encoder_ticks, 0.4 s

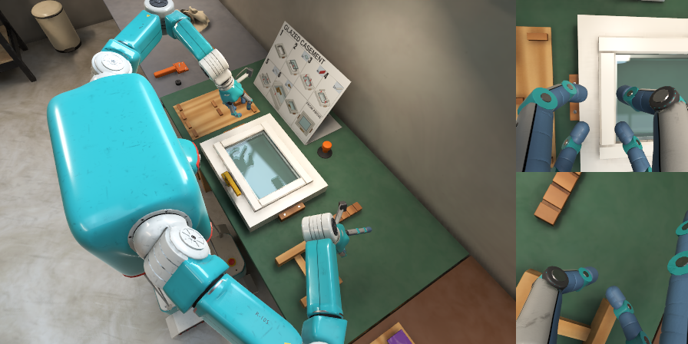R joints 40 75 -53 126 -133 73 -14, 442 -348 119, 47 -7 -88, -19 -98 -2, 16, tips 0 -14 123, 90 0 114, 0 15 123, -95 0 110. L joints 68 66 -69 135 -115 79 43, 395 215 178, 35 -7 -94, 69 -65 31, 42, tips 0 28 123, 28 0 123, 0 -28 123, -28 0 123. Torso joints 535. Base. Camera 92 -493 967, 25 47 -85, 89 -46 1
2504,2901,1441,3482,532,2875,1888,16,0,-14,123,90,0,114,0,15,123,-95,0,110,2818,2804,1266,3579,736,2951,2538,42,0,28,123,28,0,123,0,-28,123,-28,0,123,535,0,0,2048

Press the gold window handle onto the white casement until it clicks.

done
